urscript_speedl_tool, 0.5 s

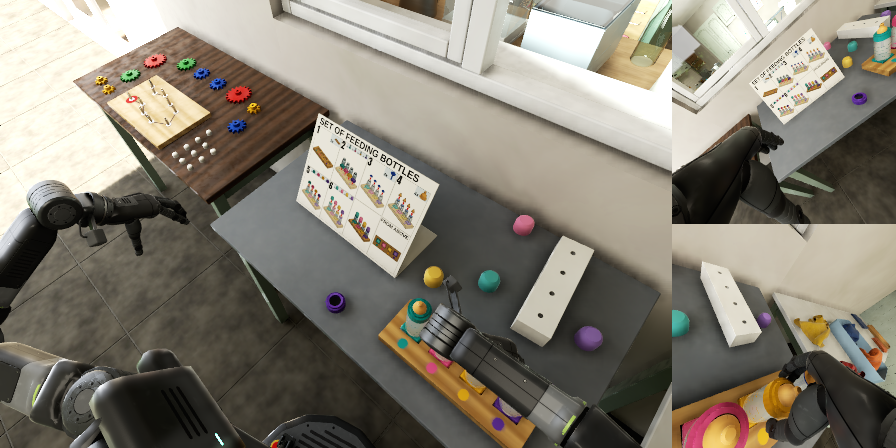R 228 833 233, 0 100 0, 99 0 -10, 55, tips 14 11 124, 24 82 125, 6 81 125, -10 42 56, -22 41 51. L -462 680 491, 1 100 0, -72 0 -69, 96, tips 15 12 123, 21 -106 124, 4 -106 125, -13 -107 122, -28 -104 102. Base. Camera 974, -8 81 58, 100 10 0

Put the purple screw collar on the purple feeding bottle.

speedl(in_tool([0.013, -0.024, -0.116, 0.00, 0.01, -0.25]), a=5) # right
rq_move(64) # right
set_thumb([0.001, -0.005, 0.000]) # right
set_index([0.000, 0.007, 0.000]) # right
set_middle([0.000, 0.009, 0.000]) # right
set_ring([0.000, -0.001, 0.011]) # right
set_little([0.002, -0.001, 0.011]) # right
speedl(in_tool([0.000, -0.001, 0.000, 0.00, 0.00, 0.00]), a=5) # left
rq_move(0) # left
set_thumb([0.000, 0.000, 0.000]) # left
set_index([0.000, 0.000, 0.000]) # left
set_middle([0.000, 0.000, 0.000]) # left
set_ring([0.000, 0.000, 0.000]) # left
set_little([0.000, 0.000, 0.000]) # left
set_base([0.000, 0.000, 0.000])
